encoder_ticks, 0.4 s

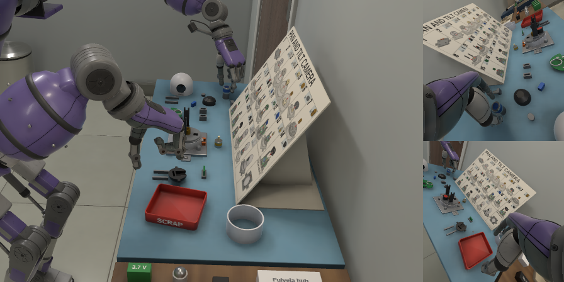R joints 73 50 -20 108 68 -87 -2, 536 -246 153, 0 0 -100, 82 57 -1, 46, tips 15 5 124, 15 88 125, 7 44 74, -10 40 66. L joints 123 60 -110 78 120 -41 -43, 591 316 45, 0 1 -100, -70 71 0, 23, tips 15 -20 125, 15 -74 126, 7 -43 74, -10 -40 66. Torso joints 351. Base. Camera 721 -887 633, -11 83 -55, 98 17 6
2883,2616,1825,3277,2825,1053,2024,46,15,5,124,15,88,125,7,44,74,-10,40,66,3452,2736,791,2938,3415,1583,1556,23,15,-20,125,15,-74,126,7,-43,74,-10,-40,66,351,0,0,2048

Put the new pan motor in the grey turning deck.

2883,2616,1825,3277,2825,1053,2024,46,15,5,124,15,89,125,7,44,74,-10,40,66,3439,2733,795,2933,3417,1590,1549,23,15,-20,125,15,-73,126,7,-43,73,-10,-40,66,351,0,0,2048
